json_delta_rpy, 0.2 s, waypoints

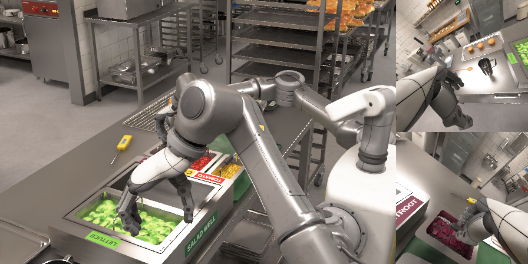R 815 -201 130, -11 0 -99, 99 3 -11, 8, tips 17 41 135, 26 65 134, 7 65 132, -12 76 131. L 286 516 423, -10 -7 -99, -82 -56 12, 75, tips 11 -6 134, 25 -96 136, 6 -97 136, -11 -97 132. Base. Camera -146 1050 921, 50 -75 -44, -84 -55 -2

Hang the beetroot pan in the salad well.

{"right": {"position": {"x": 0.6, "y": 0.4, "z": 2.9}, "grip": 0.00, "thumb": {"thumb_x": 4.9, "thumb_y": 25.1, "thumb_z": -10.1}, "index": {"index_x": -2.0, "index_y": -11.6, "index_z": -4.6}, "middle": {"middle_x": -1.1, "middle_y": -10.5, "middle_z": -5.5}, "ring": {"ring_x": 0.0, "ring_y": 0.2, "ring_z": 0.0}}, "left": {"position": {"x": 0.6, "y": 0.7, "z": 0.1}, "rotation": {"roll": -0.3, "pitch": 0.1, "yaw": -0.3}, "thumb": {"thumb_x": 0.2, "thumb_y": -0.7, "thumb_z": 0.1}, "index": {"index_x": 0.1, "index_y": -1.2, "index_z": 0.0}, "middle": {"middle_x": 0.0, "middle_y": -0.4, "middle_z": 0.0}, "ring": {"ring_x": 0.0, "ring_y": -0.2, "ring_z": 0.0}}, "base": {"forward": -0.1, "left": 0.5, "turn_left": 0.0}}
